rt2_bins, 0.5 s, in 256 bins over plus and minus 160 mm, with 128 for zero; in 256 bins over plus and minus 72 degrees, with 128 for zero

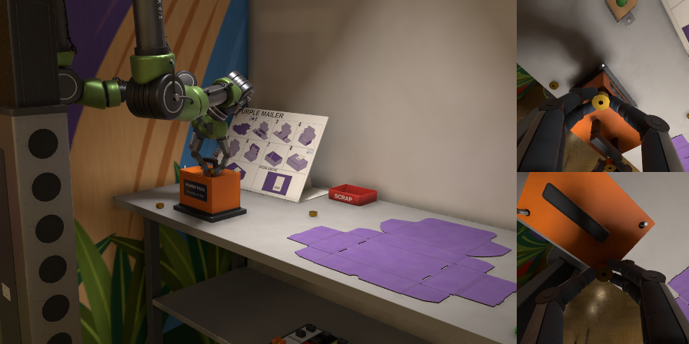R 381 -63 951, 0 0 -100, 69 -72 0, 14, tips 0 -17 144, 12 14 146, -12 15 146. L 465 62 949, 0 -1 -100, 72 -69 0, 14, tips 0 15 144, 12 -15 146, -12 -15 146. Base. Camera -584 -1236 1285, 68 70 -22, 72 -70 1

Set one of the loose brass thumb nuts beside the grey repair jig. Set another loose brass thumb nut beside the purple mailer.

0 142 102 139 133 109 137 254 128 129 128 128 127 128 128 127 128 140 147 143 129 128 113 255 128 128 128 128 128 128 128 128 128 128 128 128
